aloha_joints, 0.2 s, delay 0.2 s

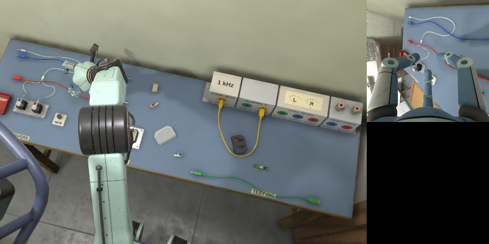R joints -25 34 99 -109 -37 -112, 462 396 107, 6 71 -70, -21 -68 -71, 40, tips 0 -28 147, 25 14 146, -24 14 146. Torso joints 234. Base. Camera 35 -135 1323, 31 11 -94, 34 -94 1
[-0.431, 0.589, 1.721, -1.897, -0.648, -1.952, 0.28, 0.000, -0.028, 0.147, 0.025, 0.014, 0.146, -0.024, 0.014, 0.146, 0.234, 0.000, 0.000, 0.000]

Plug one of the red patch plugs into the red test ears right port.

[-0.580, 0.721, 1.501, -2.004, -0.646, -1.877, 0.28, 0.000, -0.027, 0.146, 0.025, 0.014, 0.146, -0.024, 0.014, 0.146, 0.234, 0.000, 0.000, 0.000]
